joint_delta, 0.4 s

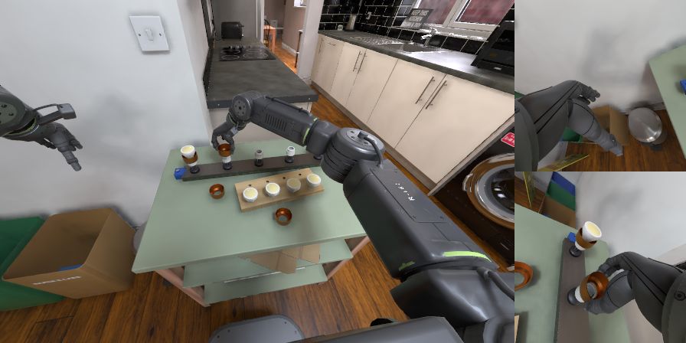R joints 87 12 -81 58 89 -59 -12, 649 30 112, 0 0 -100, 57 82 0, 45, tips 13 9 105, 20 66 105, 5 66 105, -9 35 47, -18 35 43. L joints 143 66 -132 107 77 -75 66, 527 381 221, 0 0 -100, -88 -48 0, 81, tips 13 10 103, 18 -89 104, 3 -90 105, -11 -90 102, -24 -88 86. Torso joints 598. Base. Head -9 44. Camera 135 -11 492, 70 -11 -70, -15 -99 0

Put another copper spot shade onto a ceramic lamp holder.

R492497499496496507498485t500512499i499495500m500494499r500500500l500500500 B500500500 E499500
